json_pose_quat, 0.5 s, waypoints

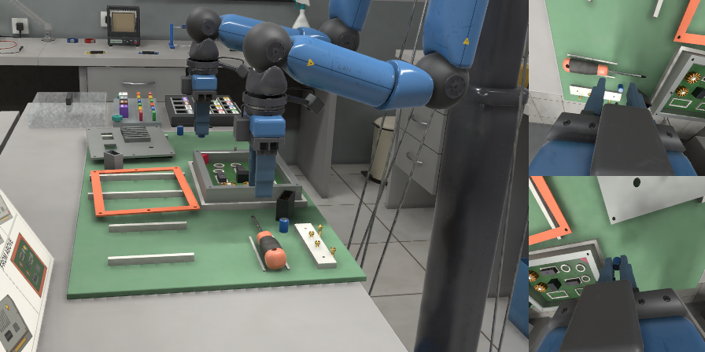R 468 -156 947, 1 0 -100, 1 -100 0, 14. L 419 257 967, 0 0 -100, 0 -100 0, 41. Base. Camera 637 1238 1342, -21 -92 -34, -98 21 5
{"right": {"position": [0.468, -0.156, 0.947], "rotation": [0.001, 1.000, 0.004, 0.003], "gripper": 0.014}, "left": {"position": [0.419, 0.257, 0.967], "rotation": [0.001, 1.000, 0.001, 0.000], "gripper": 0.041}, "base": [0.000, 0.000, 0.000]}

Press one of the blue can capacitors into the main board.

{"right": {"position": [0.441, -0.061, 0.934], "rotation": [0.000, 1.000, 0.003, 0.002], "gripper": 0.000}, "left": {"position": [0.420, 0.258, 0.966]}}
